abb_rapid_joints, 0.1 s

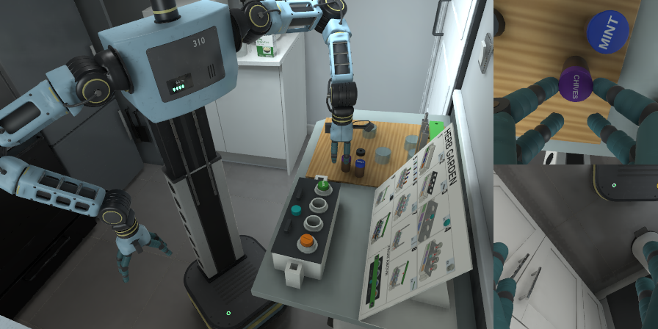R joints -10 84 -50 128 -141 53 149, 212 -319 -5, 0 0 -100, 0 100 0, 112, tips 19 -66 131, 19 66 131, -19 66 131, -19 -66 131. L joints 30 83 -65 121 -115 65 -7, 329 342 67, 0 0 -100, 66 -75 0, 26, tips 18 21 131, 19 -21 132, -19 -19 131, -19 19 131. Torso joints 903. Base. Camera 906 -323 761, -68 38 -62, 57 81 -14
T_ROB_R: MoveAbsJ [-10.3,83.6,-49.5,128.3,-141.0,52.6,149.1], vmax, fine, tool0;
T_ROB_R: g_MoveTo 111.7;
T_ROB_R: Set_thumb [18.6,-65.9,131.1];
T_ROB_R: Set_index [18.6,65.7,131.2];
T_ROB_R: Set_middle [-18.6,65.7,131.2];
T_ROB_R: Set_ring [-18.6,-65.7,131.2];
T_ROB_L: MoveAbsJ [30.1,83.3,-64.6,121.4,-114.7,64.5,-6.8], vmax, fine, tool0;
T_ROB_L: g_MoveTo 26.4;
T_ROB_L: Set_thumb [18.4,21.2,131.2];
T_ROB_L: Set_index [18.6,-21.4,131.5];
T_ROB_L: Set_middle [-18.6,-18.8,130.8];
T_ROB_L: Set_ring [-18.6,18.9,130.7];
Set_torso [903.5];
Set_base [0.0,0.0,0.0];

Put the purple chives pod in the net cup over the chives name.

T_ROB_L: g_MoveTo 10.9;
T_ROB_L: Set_thumb [18.4,16.2,130.2];
T_ROB_L: Set_index [18.6,-14.4,129.5];
T_ROB_L: Set_middle [-18.6,-13.8,129.8];
T_ROB_L: Set_ring [-18.6,13.9,129.6];
